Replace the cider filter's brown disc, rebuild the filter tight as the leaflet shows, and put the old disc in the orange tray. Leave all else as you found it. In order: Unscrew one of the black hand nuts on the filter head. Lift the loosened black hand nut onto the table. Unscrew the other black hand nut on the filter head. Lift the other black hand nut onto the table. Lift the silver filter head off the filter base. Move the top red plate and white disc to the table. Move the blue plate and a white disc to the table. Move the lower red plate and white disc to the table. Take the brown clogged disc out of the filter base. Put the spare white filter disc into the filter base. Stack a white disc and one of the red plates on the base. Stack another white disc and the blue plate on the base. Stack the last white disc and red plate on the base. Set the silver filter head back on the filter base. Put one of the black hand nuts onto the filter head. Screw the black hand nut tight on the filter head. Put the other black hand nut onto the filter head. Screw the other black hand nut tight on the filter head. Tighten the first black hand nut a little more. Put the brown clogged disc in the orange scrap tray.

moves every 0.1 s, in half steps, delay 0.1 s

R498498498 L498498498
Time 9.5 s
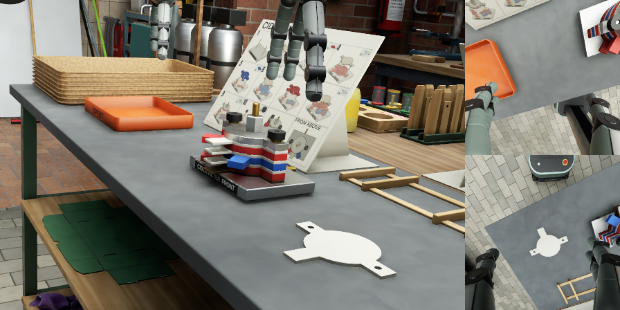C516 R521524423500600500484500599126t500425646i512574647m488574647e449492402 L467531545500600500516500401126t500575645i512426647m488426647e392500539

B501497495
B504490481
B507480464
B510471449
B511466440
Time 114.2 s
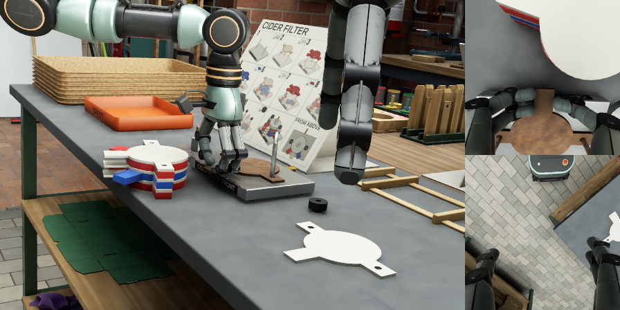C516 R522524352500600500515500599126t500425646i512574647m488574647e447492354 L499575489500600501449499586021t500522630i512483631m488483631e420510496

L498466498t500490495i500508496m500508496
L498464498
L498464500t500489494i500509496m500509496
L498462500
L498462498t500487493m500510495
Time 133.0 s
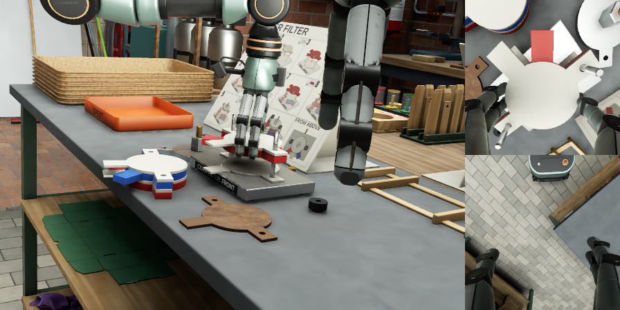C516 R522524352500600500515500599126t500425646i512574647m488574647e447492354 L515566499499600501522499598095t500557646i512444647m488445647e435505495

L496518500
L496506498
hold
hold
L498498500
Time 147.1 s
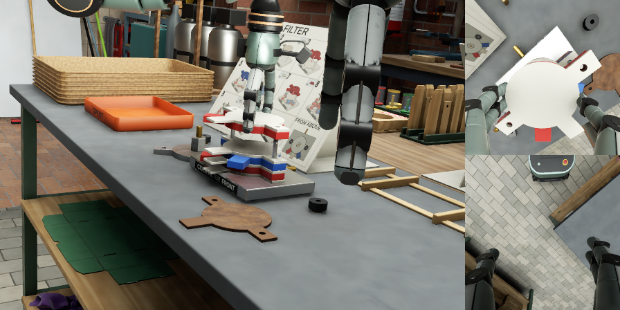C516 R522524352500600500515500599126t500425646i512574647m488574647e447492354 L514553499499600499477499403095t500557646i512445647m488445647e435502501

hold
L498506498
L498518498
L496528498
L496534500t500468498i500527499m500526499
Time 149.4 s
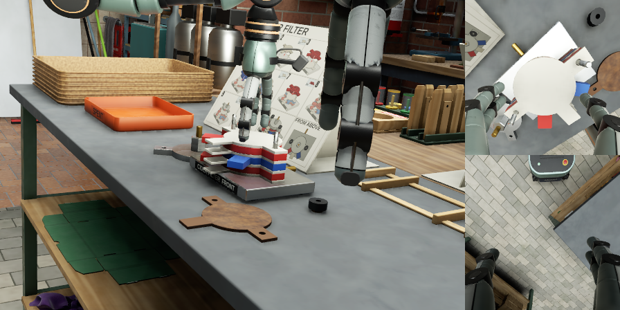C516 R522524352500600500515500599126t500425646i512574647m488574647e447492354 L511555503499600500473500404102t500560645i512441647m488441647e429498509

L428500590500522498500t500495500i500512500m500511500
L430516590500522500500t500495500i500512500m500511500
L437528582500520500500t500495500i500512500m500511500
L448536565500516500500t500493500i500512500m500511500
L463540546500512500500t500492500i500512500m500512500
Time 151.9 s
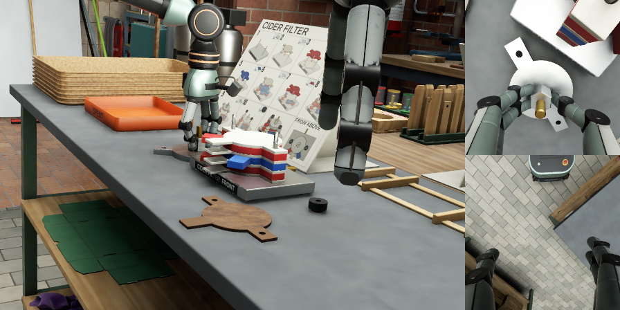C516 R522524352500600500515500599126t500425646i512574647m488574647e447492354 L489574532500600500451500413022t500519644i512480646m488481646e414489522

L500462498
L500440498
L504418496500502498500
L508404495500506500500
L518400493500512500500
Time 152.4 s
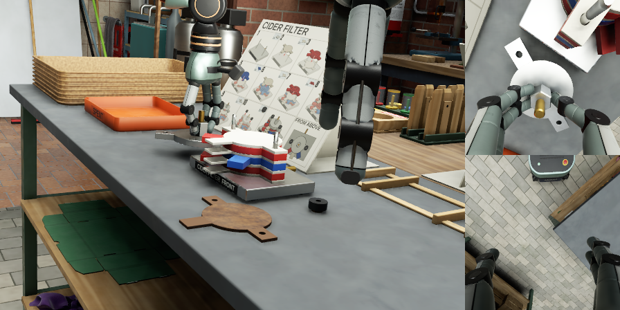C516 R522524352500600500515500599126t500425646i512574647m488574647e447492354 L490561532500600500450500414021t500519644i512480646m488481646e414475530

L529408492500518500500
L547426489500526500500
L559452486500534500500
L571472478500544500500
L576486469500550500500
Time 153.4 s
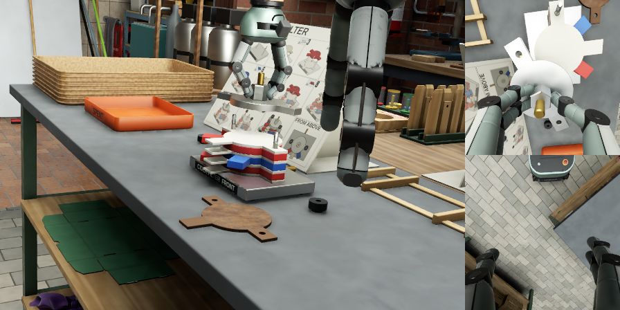C516 R522524352500600500515500599126t500425646i512574647m488574647e447493354 L516543512500600500404500474021t500519644i512480646m488481646e435494510

L491496427500538500500
L493498451500526500500
L496502472500512500500
L495500490500504500500
L496496496
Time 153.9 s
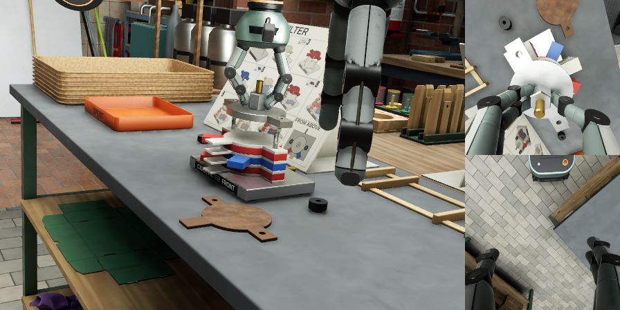C516 R522524352500600500515500599126t500425646i512574647m488574647e447492354 L514545498500600500400500499021t500519644i512480646m488481646e435499504

hold
hold
L496498498500502498500
L494504500500504496500
L494508500
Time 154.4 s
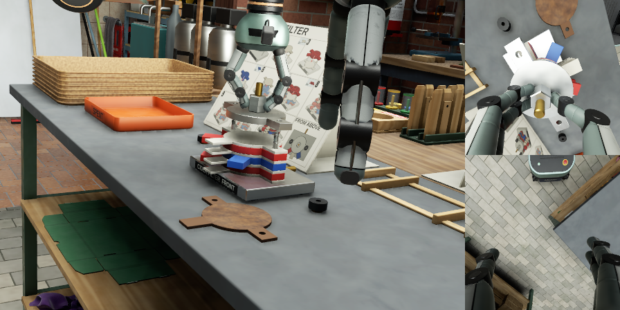C516 R522524352500600500515500599126t500425646i512574647m488574647e447492354 L514546499501600500400501500021t500519644i512480646m488481646e434500504

L496508500
L496516498
L498526498t500475488i500523491m500522491
L496522498t500491497i500508498m500508498
L496512498t500501500i500499500m500499500
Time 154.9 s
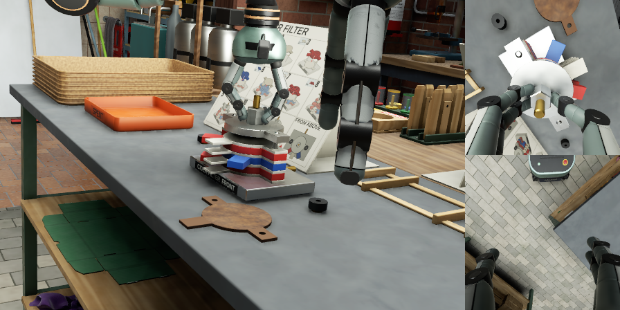C516 R522524352500600500515500599126t500425646i512574647m488574647e447492354 L514553499502600500400502501022t500519644i512480646m488481646e433502502

Lt500502500i500498500m500498500
L496496498t500502500i500497500m500497500
Lt500503500i500497500m500496500
Lt500508500i500494499m500492499
Lt500506501i500495500m500494500
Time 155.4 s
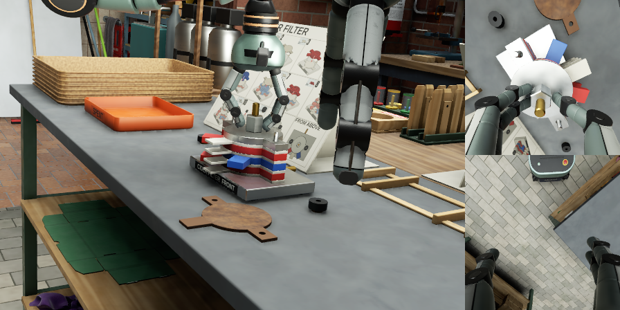C516 R522524352500600500515500599126t500425646i512574647m488574647e447492354 L514554499502600500400502501031t500524645i512476647m488476647e433502502

Lt500504500m500496500
Lt500502500
L496494498
L496476498
L500456496500496500500
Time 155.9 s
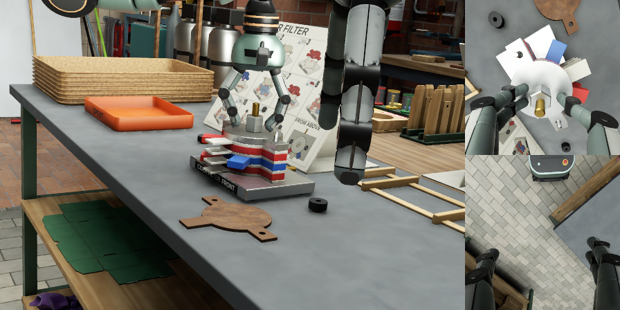C516 R522524352500600500515500599126t500425646i512574647m488574647e447492354 L514552499502600500400502501041t500530645i512472647m488471647e433501503

L513440483500478502500
L526438464500454504500
L544478445500428502500
L557524429500408500500
L559552426500404500500
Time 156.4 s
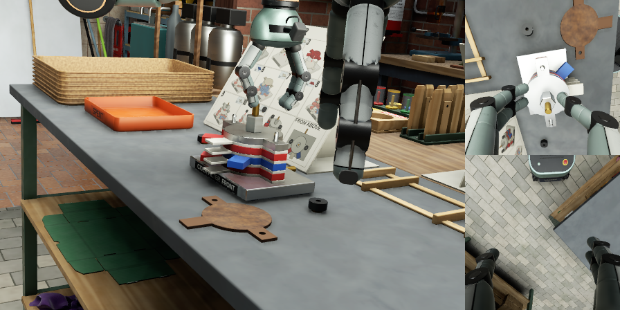C516 R522524352500600500515500599126t500425646i512574647m488574647e447492354 L523546488500600500413500451041t500530645i512472647m488471647e445503490

L557560429500408500500
L552566431500410498500
L548566437502418498500
L537554448502432498500
L529542460500448498500
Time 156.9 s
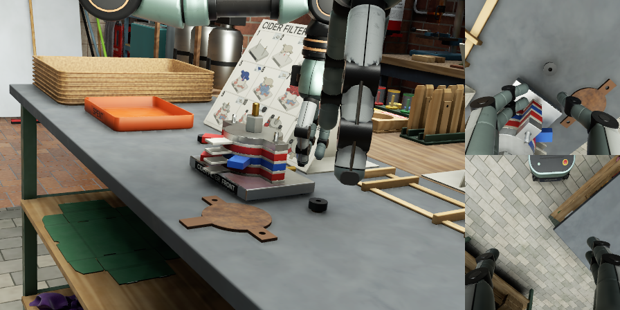C516 R522524352500600500515500599126t500425646i512574647m488574647e447492354 L537563471499600500473500404042t500530645i512472647m488471647e458500470

L518526475500466498500
L509512487500482498500
L502504494500492498500
hold
hold
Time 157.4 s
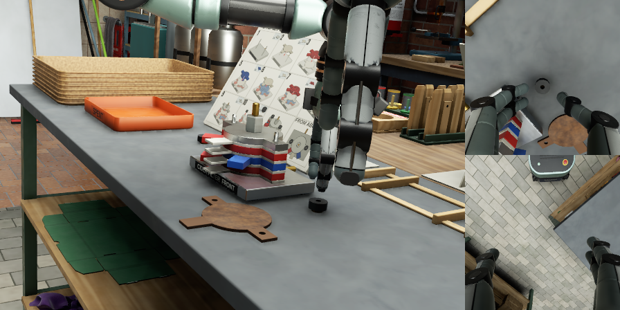C516 R522524352500600500515500599126t500425646i512574647m488574647e447492354 L541567467500600500490500401042t500530645i512472647m488471647e461497466

hold
L498500500500472500500
L498504498500440500500
L498506498502422500500
L498508498502416500500
L498520498500428498500
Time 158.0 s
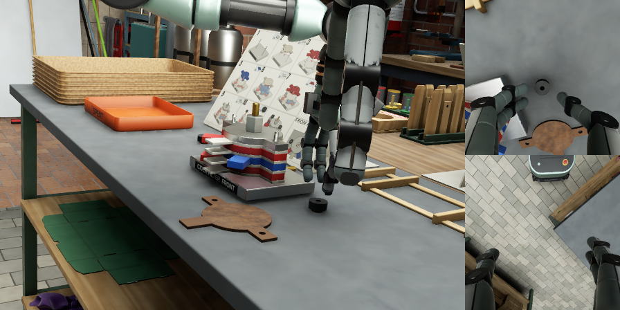C516 R522524352500600500515500599126t500425646i512574647m488574647e447492354 L541569467499600500535501406042t500530645i512472647m488471647e462497466

L498530498500448498500
L496530498500474500500
L496522500500492500500t500496500i500504500m500504500
L498512500t500490500i500505500m500510500
L498508500i500505500m500505500
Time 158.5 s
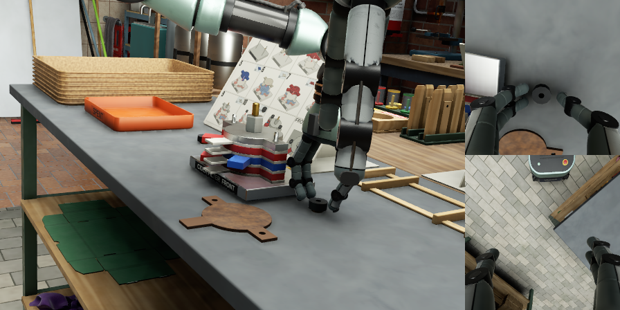C516 R522524352500600500515500599126t500425646i512574647m488574647e447492354 L541576467499600500563500422038t500528645i512473647m488473647e464494465

Lt500496500i500505500m500505500
Lt500497500i500505500m500504500
Lt500497499i500503499m500503499
Lt500487496i500509497m500510497
L496494498t500485494i500510496m500511496
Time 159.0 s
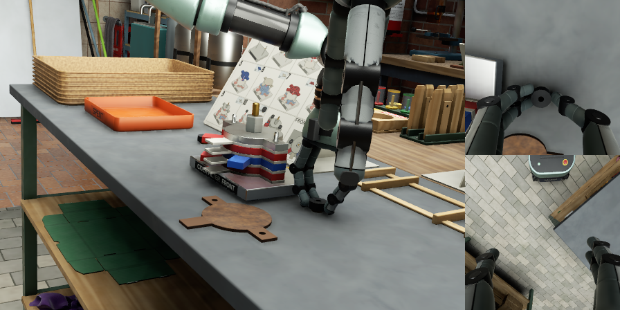C516 R522524352500600500515500599126t500425646i512574647m488574647e447492354 L541577467500600500563500422023t500520645i512480646m488480646e465494464

L496486498t500487495i500509497
L496472500i500509497m500511496
L494446504500496500500t500489496i500508498
L488422507500492500500t500490496
L477408519500482500500t500489496
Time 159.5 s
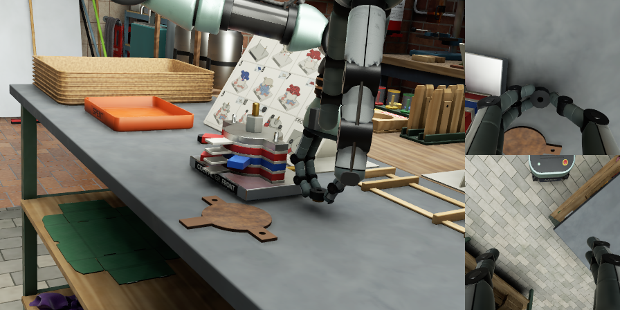C516 R522524352500600500515500599126t500425646i512574647m488574647e447492354 L541569467500600500564500423020t500518644i512481646m488481646e461498467

L462404534500468500500t500487495i500509497m500512496
L447418549500454502500t500486495i500510497m500513496
L438436558500444502500t500486494
L445464553500448502500
L453484545500456502500t500487495i500509497m500512496
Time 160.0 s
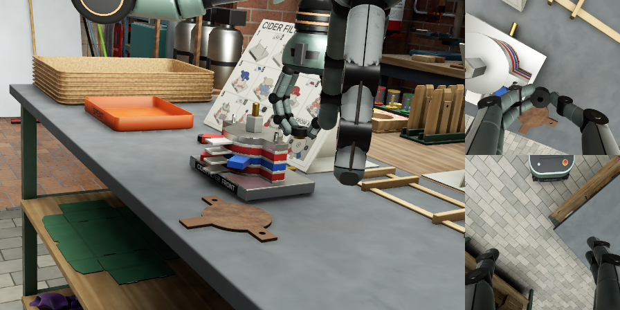C516 R522524352500600500515500599126t500425646i512574647m488574647e447492354 L529548479500600501588500452019t500518644i512481646m488481646e449504482

L470498526498474502500
L483504513500488500500t500493498i500505499m500508498
L494504502500496500500
hold
Lt500493497i500504498m500507497
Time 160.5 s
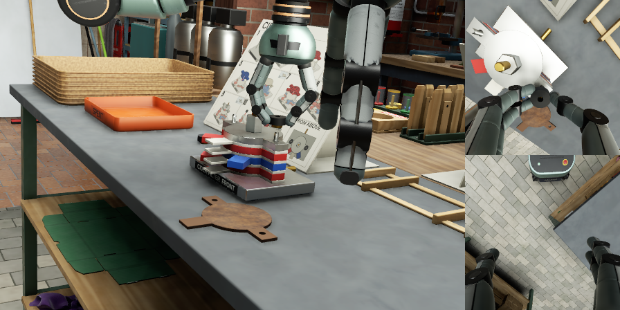C516 R522524352500600500515500599126t500425646i512574647m488574647e447492354 L524549484500600500595500468020t500518645i512481646m488481646e445504487

Lt500494498i500504499m500507498
Li500503499m500506498
L496502500t500493498i500504499
L498508500m500507498
L498512500
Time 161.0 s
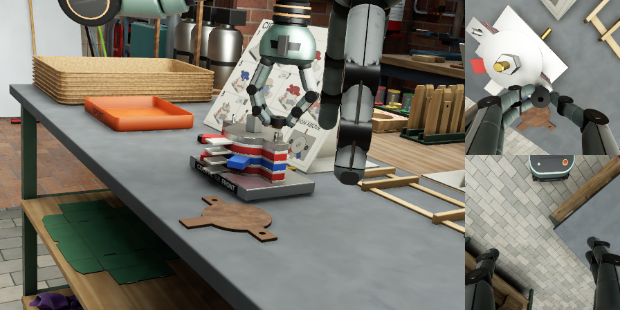C516 R522524352500600500515500599126t500425646i512574647m488574647e447492354 L524549484500600500595500468021t500519645i512481646m488481646e445504487

L498512500
L496510498
L496510498
hold
Lt500494498i500503499m500506498
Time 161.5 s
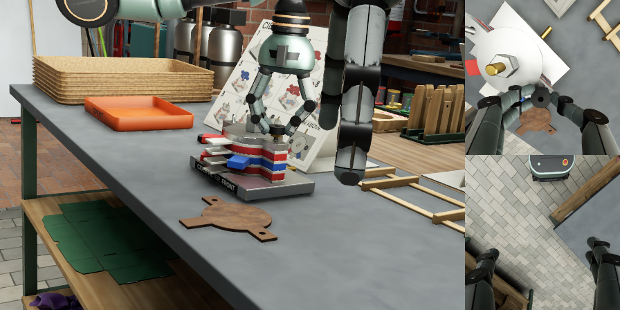C516 R522524352500600500515500599126t500425646i512574647m488574647e447492354 L524553484500600500595500468021t500519645i512481646m488481646e444505486

hold
Lm500505498
Li500502499
L498498500500504500500t500492497i500503499m500506498
L498496500500532500500t500491497i500504499m500507498
L498496498500564498500t500490496i500505498m500508497
L496496498500590498500t500489496i500506498m500509497
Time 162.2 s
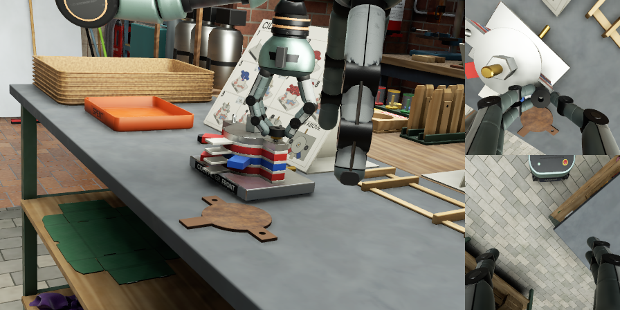C516 R522524352500600500515500599126t500425646i512574647m488574647e447492354 L524553484500600500588500453021t500519645i512481646m488481646e444505486

L496496498500604500500t500488496i500507498m500510497
L496496498500612500500m500510497
L496496498500614500500
L496496498500612498500
L496496498500612498500t500490496i500505499m500508498
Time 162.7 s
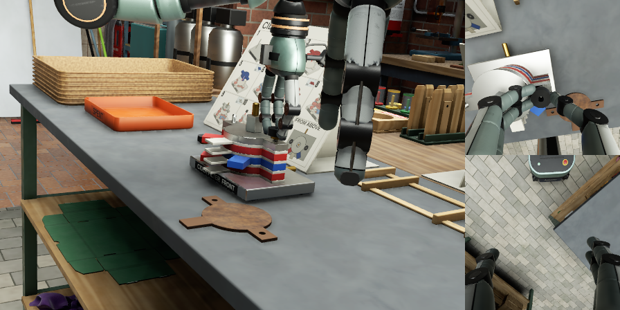C516 R522524352500600500515500599126t500425646i512574647m488574647e447492354 L523553483500600500509500400020t500518645i512482646m488481646e444505486

L496496498500616500500i500504499
L496496498500616500500t500491497m500507498
L496496500500614500500t500492497i500504499
L496496500500614500500i500503499m500506498
L496498500500612500500t500493497
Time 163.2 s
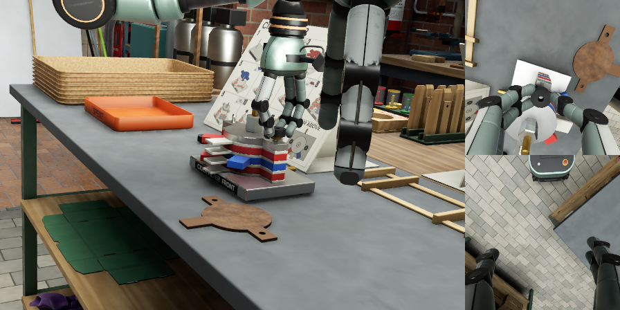C516 R522524352500600500515500599126t500425646i512574647m488574647e447492354 L523553483500600500417500445020t500519645i512481646m488481646e444505486

L496498500500614498500
L496496500500614498500
L496496502500612500500t500491497i500504499m500507498
L496496502500614500500t500490497i500505499m500508498
L496496500500614500500
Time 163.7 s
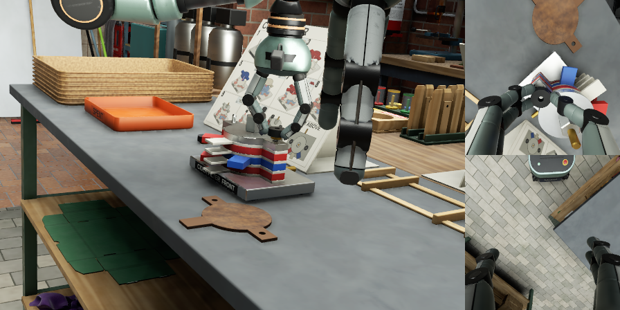C516 R522524352500600500515500599126t500425646i512574647m488574647e447492354 L522553484500600499411500546020t500518645i512481646m488481646e443505487

L498496500500614500500t500491497
L498498500500616500500t500493497i500504499m500507498
L498498500502612500500t500494498i500502499m500505498
L498496500502610500500t500495498
L498496500500612500500t500496499i500501500m500504499
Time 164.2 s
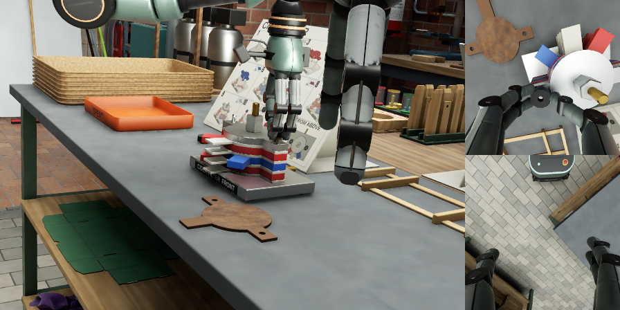C516 R522524352500600500515500599126t500425646i512574647m488574647e447492354 L523553485500600500498500600021t500519645i512481646m488481647e443505487

L498498500500612500500t500494498i500502499m500505498
L498498500500614500500t500492497i500504499m500507498
L498496498500616500500
L498496498500612500500t500494498i500503500m500506499
L498498498500592500500t500497499i500501499m500502499
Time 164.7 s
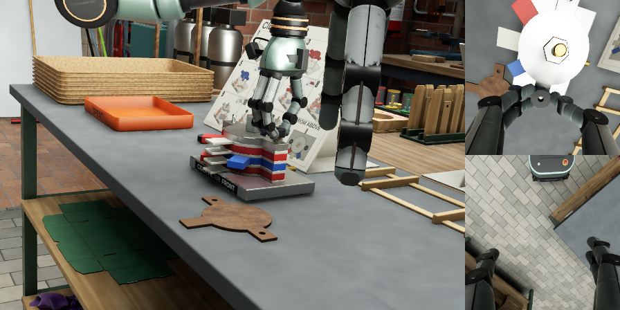C516 R522524352500600500515500599126t500425646i512574647m488574647e447492354 L523553485500600500586501551021t500519645i512481646m488481646e444505487

L498496498500562500500t500501500i500499500m500499500
L496496498502520498500t500502500i500498500m500498500
L496498496502476498500t500503500i500496500m500497500
L496498496500436500500t500503500i500496500m500496500
L496496498498406500500m500497500
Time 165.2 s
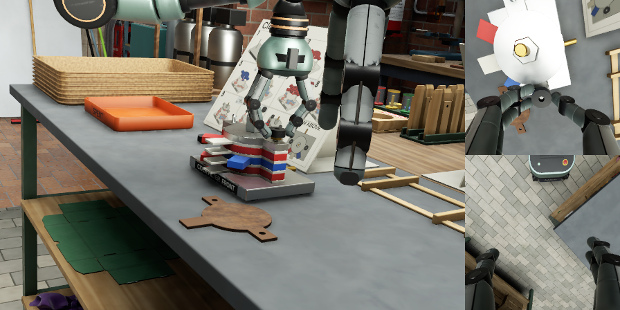C516 R522524352500600500515500599126t500425646i512574647m488574647e447492354 L523553484500600501595500531027t500522645i512478646m488478647e444505486

L496496500500390500500t500502500i500499500
L498498500500386500500
L498498498500386500500i500499500
L496496500500386500500t500501500
L496496498500388500500
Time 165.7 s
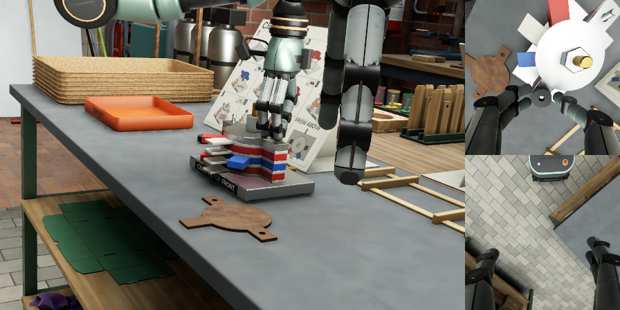C516 R522524352500600500515500599126t500425646i512574647m488574647e447492354 L523553484500600500521500598031t500525645i512476646m488476647e444505487

L496498498500388500500
L496498498500386500500
L496498500500386500500
L498496500500386500500
L498496498500388500500
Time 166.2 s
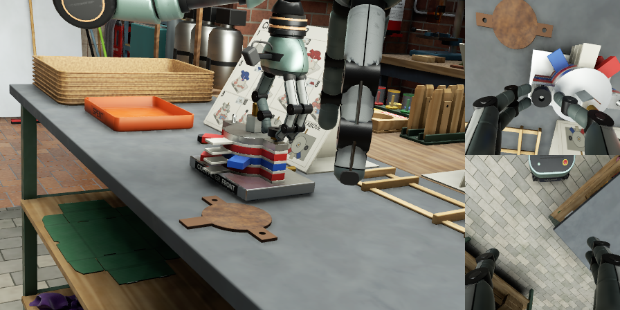C516 R522524352500600500515500599126t500425646i512574647m488574647e447492354 L523553484500600499425500567032t500525645i512476646m488476647e443505487

L496498498500386500500
L496498496500386500500
L498496498502386500500
L498496498502390500500
L498498498500388500500
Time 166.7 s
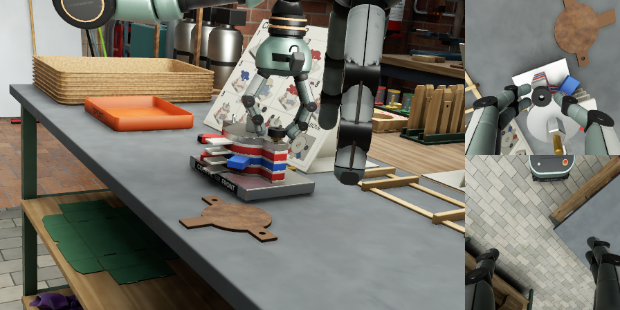C516 R522524352500600500515500599126t500425646i512574647m488574647e447492354 L523553484500600500406500467032t500525645i512476646m488476647e444505487

L498498498500386500500
L498496498500390500500
L498496496500388498500
L498498498500388498500
L498498498500384500500
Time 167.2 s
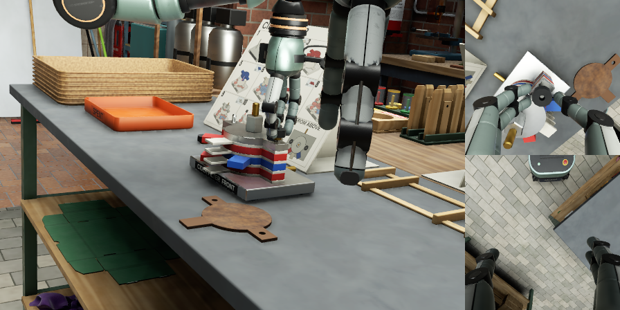C516 R522524352500600500515500599126t500425646i512574647m488574647e447492354 L523553484500600500483500401032t500525645i512476646m488476647e443505486

L498498500500388500500
L498496498500386500500
L498496500500386500500t500499500m500501500
L498496500500398500500t500495500i500504500m500505500
L498498500500414500500
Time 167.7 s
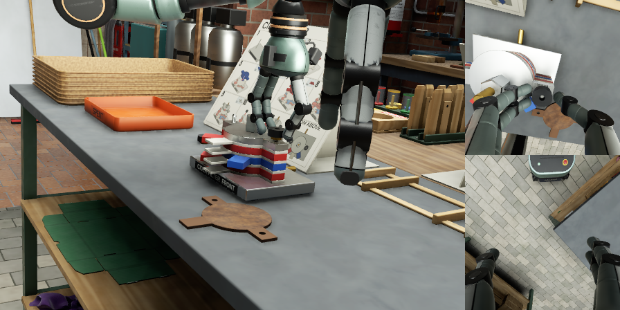C516 R522524352500600500515500599126t500425646i512574647m488574647e447492354 L523553484500600500578500437032t500525645i512476646m488476647e444505486

L498498498500440500500t500496500i500504500m500504500
L498498498502472500500t500496499i500501500m500502499
Lt500488496i500507498m500508497
Lt500485494i500510497m500511496
Lt500485494
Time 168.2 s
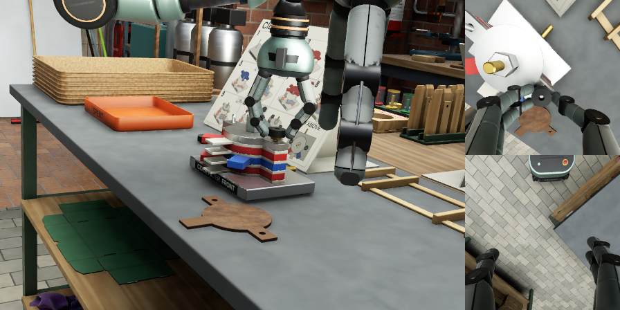C516 R522524352500600500515500599126t500425646i512574647m488574647e447492354 L523553484500600500595500469021t500520645i512481646m488482646e444505486

Lt500485494i500509497m500511497
L496496500500520500500
L496496500500552500500t500486494i500508497m500510497
L496496500500580500500m500509497
L496496500500600500500t500487495m500508497
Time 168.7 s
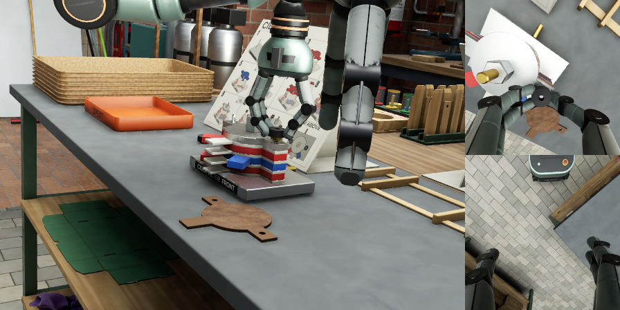C516 R522524352500600500515500599126t500425646i512574647m488574647e447492354 L523553484500600500579500439021t500520645i512481646m488482646e444505486

L496496500500612500500i500507497
L496496500500616500500
L496496502500616498500
L496496502500612498500t500486494i500509497m500509496
L498496502500614500500t500485494i500510497m500510496
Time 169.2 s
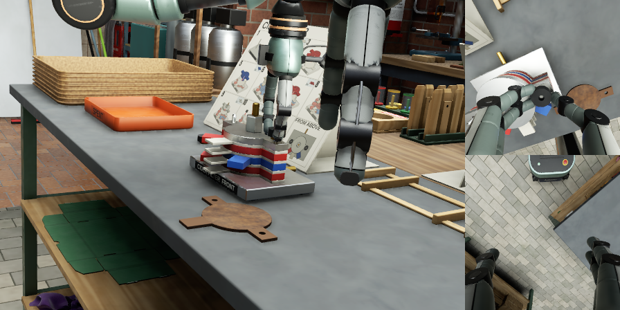C516 R522524352500600500515500599126t500425646i512574647m488574647e447492354 L523554484500600500485500401021t500519645i512481645m488483646e443506486

L498496500500614500500t500483493i500512496m500512496
L498496500500616500500t500482493
L498496500500614500500
L498496500500610500500
L498496500500610500500t500483493
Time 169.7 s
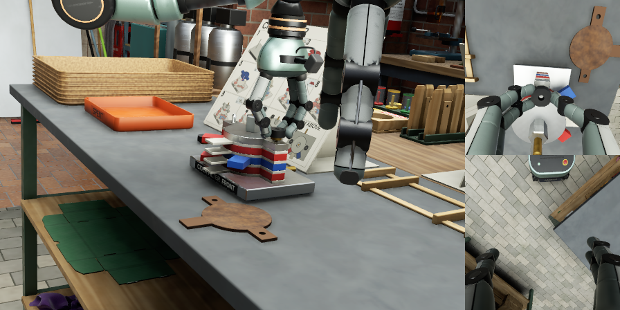C516 R522524352500600500515500599126t500425646i512574647m488574647e447492354 L523554484500600500406500465020t500519645i512481645m488483646e443505487

L498496500500612500500
L498496500500612500500t500484494i500511497m500511497
L498496498500614500500t500485494
L498496498500614500500
L498496498500612500500t500487495i500510497m500510497
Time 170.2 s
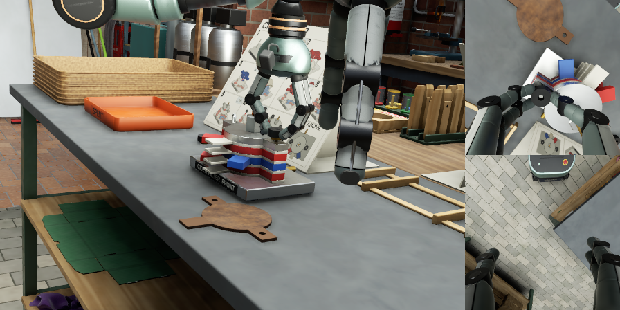C516 R522524352500600500515500599126t500425646i512574647m488574647e447492354 L523554484500600500425500566020t500519645i512481646m488482646e443505487

L498496498500612500500i500509497
L498496498500612500500t500488496i500508498m500508497
L498496498500612500500t500489496
L496496498500614500500
L496496498500612500500i500507498m500507498
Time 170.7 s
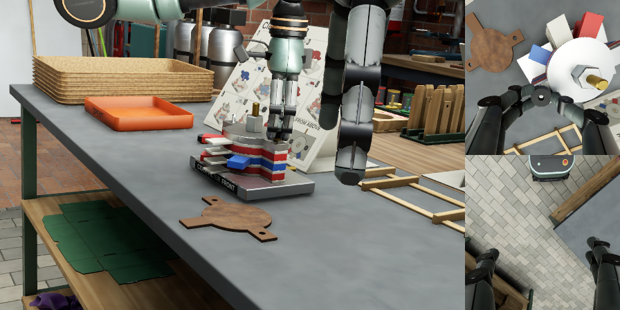C516 R522524352500600500515500599126t500425646i512574647m488574647e447492354 L523554484500600500521500598021t500519645i512481646m488482646e444505487

L496496498502612500500t500490497
L496496498502612500500i500506498
L496496498500616500500
L496498498500602500500t500494498i500503499m500504499
L496498500500574500500t500499500i500501500m500501500
